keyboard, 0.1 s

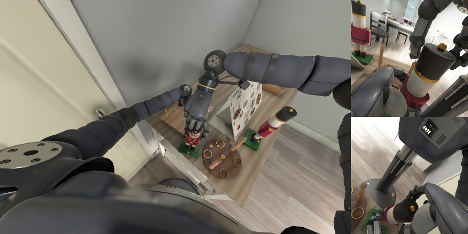R 87 402 241, 0 100 0, -48 0 -88, 58, tips 15 10 124, 24 83 125, 7 83 125, -10 41 66, -22 39 60. L 89 518 244, -28 56 -78, -94 0 33, 59, tips 15 -9 124, 24 -83 125, 6 -83 126, -10 -43 56, -22 -42 51. Base. Head 17 56. Camera 695, 0 83 56, 100 0 0

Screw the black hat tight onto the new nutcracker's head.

R> q10 x1 L> x15
